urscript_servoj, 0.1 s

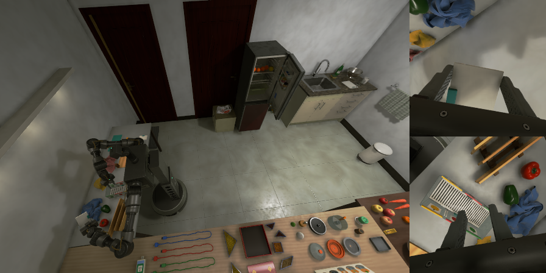R joints 116 -4 -88 117 -68 12 -109, 352 87 313, 7 23 -97, 55 80 23, 36. L joints 29 82 -34 121 -25 -4 54, 542 369 279, 74 -52 -43, 67 60 43, 77. Torso joints 770. Base. Camera -473 749 1702, -11 -60 -79, -98 21 -3
servoj([2.0237, -0.0690, -1.5390, 2.0406, -1.1930, 0.2097, -1.9060]) # right
rq_move(172) # right
servoj([0.5061, 1.4262, -0.5850, 2.1175, -0.4390, -0.0679, 0.9469]) # left
rq_move(77) # left
set_torso([0.770])
set_base([0.000, 0.000, 0.0000])

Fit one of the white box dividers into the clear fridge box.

servoj([2.0449, -0.0777, -1.5283, 2.0064, -1.1895, 0.2241, -1.9750]) # right
servoj([0.5767, 1.3687, -0.5836, 2.0959, -0.5959, 0.0502, 1.0329]) # left
rq_move(100) # left
set_base([0.000, 0.000, 0.0002])
